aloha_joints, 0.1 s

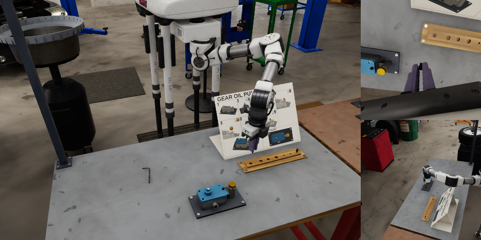R joints -41 110 104 95 70 76 -65, 774 -41 168, -1 1 -100, -28 96 1, 8. Torso joints 673. Base. Camera 1452 -618 872, -78 31 -55, 39 92 -3
[-0.720, 1.928, 1.814, 1.657, 1.223, 1.323, -1.132, 0.08, 0.673, 0.000, 0.000, 0.000]

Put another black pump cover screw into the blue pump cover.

[-0.583, 1.934, 1.820, 1.587, 1.199, 1.341, -1.276, 0.00, 0.673, 0.000, 0.000, 0.000]
